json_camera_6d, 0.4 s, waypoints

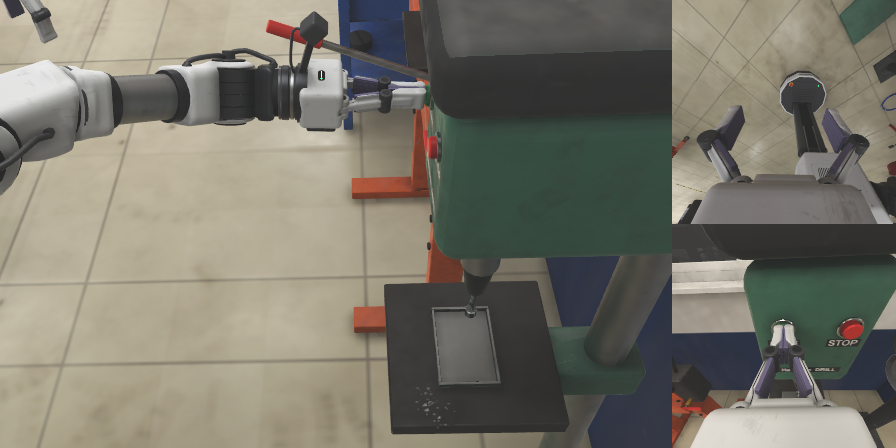R 92 -153 830, 100 1 4, 2 76 -66, 0. L -496 -323 1142, 4 65 76, 70 52 -49, 96. Camera 1975, -4 -65 -76
{"right": {"position": [0.092, -0.153, 0.830], "rotation": [0.039, -0.655, -0.754, 0.016, 0.755, -0.655], "gripper": 0.000}, "left": {"position": [-0.496, -0.323, 1.142], "rotation": [0.709, -0.553, 0.438, 0.704, 0.518, -0.486], "gripper": 0.096}}

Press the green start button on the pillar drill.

{"right": {"position": [0.064, -0.126, 0.810], "rotation": [0.040, -0.657, -0.753, 0.018, 0.754, -0.657], "gripper": 0.000}, "left": {"position": [-0.495, -0.323, 1.142], "rotation": [0.709, -0.553, 0.438, 0.704, 0.518, -0.485], "gripper": 0.096}}
